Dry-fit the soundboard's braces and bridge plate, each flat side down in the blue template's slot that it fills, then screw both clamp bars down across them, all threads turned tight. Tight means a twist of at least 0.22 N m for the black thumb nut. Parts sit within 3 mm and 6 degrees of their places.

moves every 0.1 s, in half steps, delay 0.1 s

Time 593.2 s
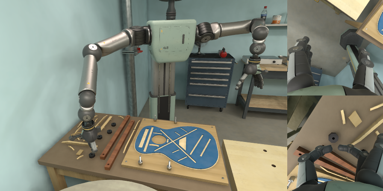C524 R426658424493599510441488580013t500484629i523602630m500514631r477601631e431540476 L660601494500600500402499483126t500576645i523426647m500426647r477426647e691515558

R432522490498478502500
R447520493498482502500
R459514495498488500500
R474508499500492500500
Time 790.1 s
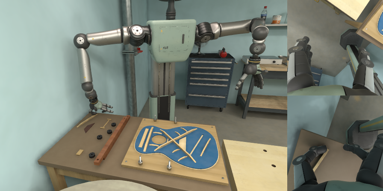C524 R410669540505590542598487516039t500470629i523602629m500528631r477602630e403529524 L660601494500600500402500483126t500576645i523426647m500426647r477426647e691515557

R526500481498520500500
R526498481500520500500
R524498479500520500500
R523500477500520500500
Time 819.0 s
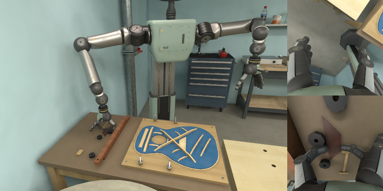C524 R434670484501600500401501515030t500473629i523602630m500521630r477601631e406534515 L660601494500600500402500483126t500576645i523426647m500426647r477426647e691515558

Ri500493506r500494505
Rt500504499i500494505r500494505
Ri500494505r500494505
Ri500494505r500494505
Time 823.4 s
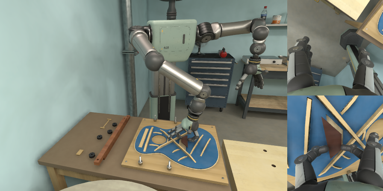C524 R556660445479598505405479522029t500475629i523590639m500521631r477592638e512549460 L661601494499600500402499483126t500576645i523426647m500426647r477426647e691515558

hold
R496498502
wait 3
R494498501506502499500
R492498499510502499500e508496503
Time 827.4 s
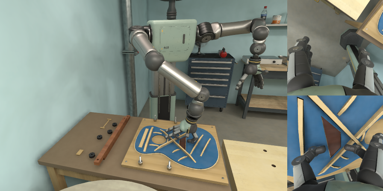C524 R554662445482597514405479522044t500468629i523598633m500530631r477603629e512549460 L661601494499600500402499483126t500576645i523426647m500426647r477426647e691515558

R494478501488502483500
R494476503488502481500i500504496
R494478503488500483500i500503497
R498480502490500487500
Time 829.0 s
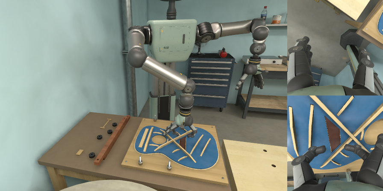C524 R554655445500600500403500525044t500468629i523602629m500530631r477603629e491543455 L661601494499600500402499483126t500576645i523426647m500426647r477426647e691515558

hold
Rt500499502i500499501m500501502r500499501
Rt500491510i500492507m500511510r500492507
Rt500474517i500482513m500527516r500482513
Rt500466515i500475515m500533514r500476515
Rt500468508i500478512m500529507r500479512
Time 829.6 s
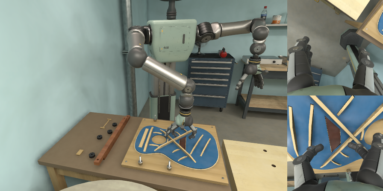C524 R554655445500600500403500525088t500448644i523588640m500554646r477588640e491543455 L661601494499600500402499483126t500576645i523426647m500426647r477426647e691515558

Rt500479502m500516502r500486507
Rt500487499m500510500
hold
Rm500503499
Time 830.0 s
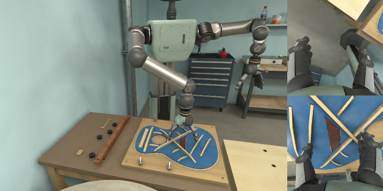C524 R554655445500600500403500525126t500426646i523575646m500572647r477575646e491543455 L661601494499600500402499483126t500576645i523426647m500426647r477426647e691515558

R496494502t500503499i500495500m500496499r500495500
R494486503t500507500i500492501m500492500r500492500
R488478503t500510500i500490500m500490500r500490500
R476470505t500510500i500490500m500489500r500490500
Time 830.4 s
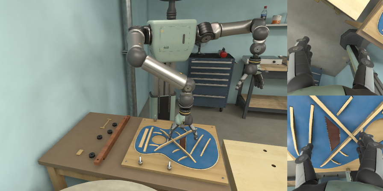C524 R553653445500600500403500525120t500430645i523569647m500567647r477568647e491542454 L661601494499600500402499483126t500576645i523426647m500426647r477426647e691515558

R458470505t500509500i500489500m500489500r500490500
R438478508t500507500i500489500m500489500r500489500
R423488512t500506500i500489500m500489500r500490500
R417494512t500506500i500489500m500489500r500489500
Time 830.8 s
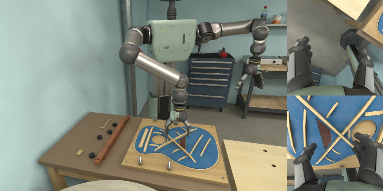C524 R543648446500600500403500525097t500440646i523556647m500554647r477556647e482538454 L661601494499600500402499483126t500576645i523426647m500426647r477426647e691515558

R417498512t500507500i500489500m500489500r500489500
R417500511t500508499i500488500m500489500r500489500
R419500512500498500500t500508499i500488500m500488500r500489500
R417498512t500509500i500488500m500488500r500489500
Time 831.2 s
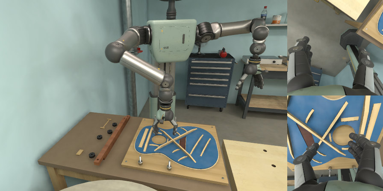C524 R526648448500600500403500525077t500447646i523543647m500542647r477544647e465536457 L661601494499600500402499483126t500576645i523426647m500426647r477426647e691515558

R415498513t500510500i500488500m500488500r500488500e433484525
R415498513t500510500i500488500m500489500r500488500
R415500513t500510500i500495500m500495500r500489500
R417500512t500510500i500495500m500495500r500494500
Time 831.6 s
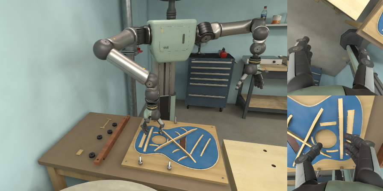C524 R508648450500600500403500524054t500457645i523529647m500528647r477531647e449533462 L661601494499600500402499483126t500576645i523426647m500426647r477426647e691515558

R419498510t500511500i500497500r500496500
R415498511t500512500
R415500513500498500500t500503499i500497499m500497499r500497499
R419500512t500513497i500492498m500492498r500492498
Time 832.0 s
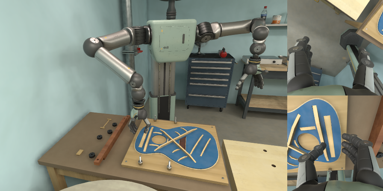C524 R490648452500600500403500524040t500468645i523526647m500525647r477525647e435532472 L661601494499600500402499483126t500576645i523426647m500426647r477426647e691515558

R417500512t500503500i500499500m500500499r500500499
R419500514t500503500i500499500m500501500r500500499
R419504514t500500501i500503501m500504501r500504501
R423510512
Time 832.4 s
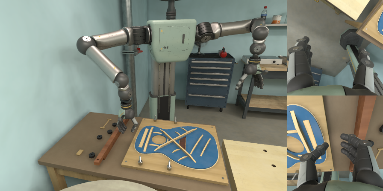C524 R473648454500600500403500523033t500472645i523523646m500523646r477523646e422530483 L661601494499600500402499483126t500576645i523426647m500426647r477426647e691515558

R433514509
R441516509500500500500
R451518508i500501500
R459516507
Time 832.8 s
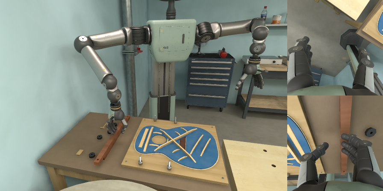C524 R457652456501600500403501523034t500473645i523524647m500525647r477525647e415531494 L660601494500600500402499483126t500576645i523426647m500426647r477426647e691515558

R469510506
R474508505
R484506504500498500500
hold
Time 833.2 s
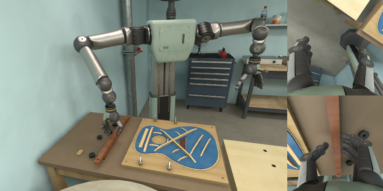C524 R452654457501600500403501523034t500473645i523525647m500525647r477525647e413531496 L660601494500600500402499483126t500576645i523426647m500426647r477426647e691515558

hold
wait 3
R500496502
hold
R500498500
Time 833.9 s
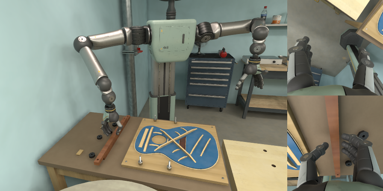C524 R452654457501600500402501522034t500473645i523525647m500525647r477525647e413531497 L660601494500600500402500483126t500576645i523426647m500426647r477426647e691515558

hold
hold
R500506502
R498514502
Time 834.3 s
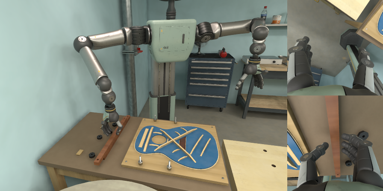C524 R452654456501600500402501522034t500473645i523525647m500525647r477525647e413531497 L660601494500600500402499483126t500576645i523426647m500426647r477426647e691515558

R498518502
R500516502498502500500e504516498
R501514504
R499512504
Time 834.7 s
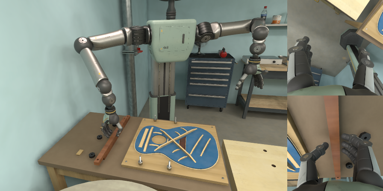C524 R452658456500600499403501523034t500473645i523525647m500525647r477525647e414534496 L660601494500600500402499483126t500576645i523426647m500426647r477426647e691515558

hold
hold
hold
Rt500504500i500496500m500497500r500496500
Rt500505500i500495500m500495500r500495500
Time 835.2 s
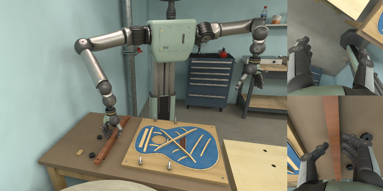C524 R452659457500600499403501523033t500473645i523525647m500524647r477525647e414534496 L660601494500600500402499483126t500576645i523426647m500426647r477426647e691515558

Rt500505500i500495500r500495500
Rt500505500i500495500m500495500r500495500
Rt500501500i500499500m500499500r500499500
Rt500507498i500497499m500497499r500496499
R500500502t500514495i500493498m500493498r500493498
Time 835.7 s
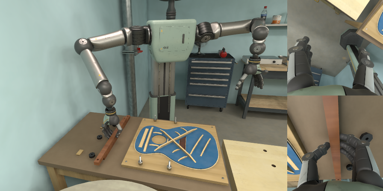C524 R452659457500600499403501523023t500479645i523519647m500520646r477520647e414534496 L660601494500600500402500483126t500576645i523426647m500426647r477426647e691515558

Rt500521491i500489496m500489496r500489496
hold
Rt500520492i500489496m500489496r500488496
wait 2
R502488502
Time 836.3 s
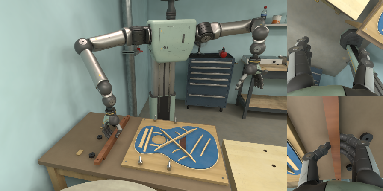C524 R452659457500600499403501523020t500480644i523519646m500519646r477519646e414534496 L660601494500600500402500483126t500576645i523426647m500426647r477426647e691515558

R508476501
R522462497
R538450497
R560446492
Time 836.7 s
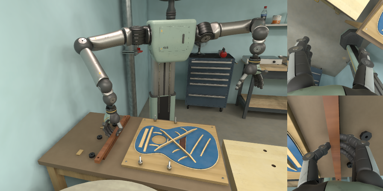C524 R455654456501600499403501523020t500480644i523519646m500519646r477519646e413532496 L660601494500600500402500483126t500576645i523426647m500426647r477426647e691515558

R579448490
R595464488
R601484487
R601496489
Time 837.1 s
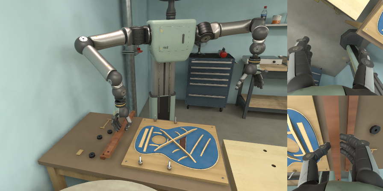C524 R470645454500600499403501523020t500480644i523519646m500519646r477519646e418532489 L660601494500600500402500483126t500576645i523426647m500426647r477426647e691515558

R601498489
R605498489
R603496487e580510433
R601498487e585510439
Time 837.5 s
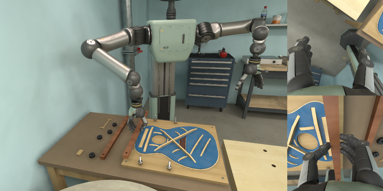C524 R492645451500600499403501523020t500480644i523519646m500519646r477519646e432535474 L661601494500600500402500483126t500576645i523426647m500426647r477426647e691515558

R603498487e590512444
R599498489e589512453
R599498489e591510458
R592498490
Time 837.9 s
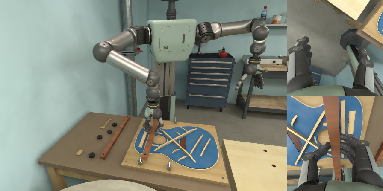C524 R515645449500600499403501523020t500480644i523519646m500519646r477519646e451537462 L661601494500600500402499483126t500576645i523426647m500426647r477426647e691515558

R584496491
R570498493
R556498495
R542498497
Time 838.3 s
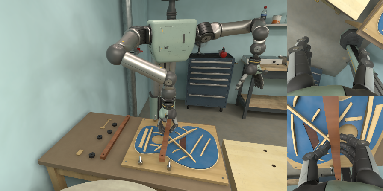C524 R533645447500600500403500523020t500480644i523519646m500519646r477519646e467539456 L661601494499600500402499483126t500576645i523426647m500426647r477426647e691515558

R528498496
R514498498
hold
hold
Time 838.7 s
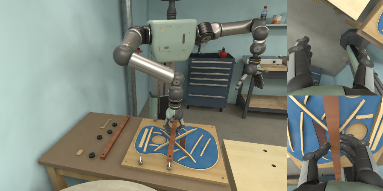C524 R540645446500600499403500523020t500480644i523519646m500519646r477519646e474540455 L661601494499600500402499483126t500576645i523426647m500426647r477426647e691515558

hold
hold
hold
R494498503
hold
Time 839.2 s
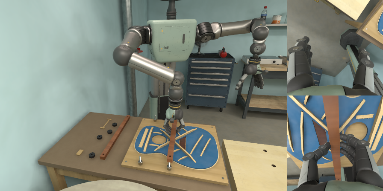C524 R540645446500600499403501523020t500480644i523519646m500519646r477519646e474540455 L661601494499600500402499483126t500576645i523426647m500426647r477426647e691515558

hold
hold
R498500500
R498502500
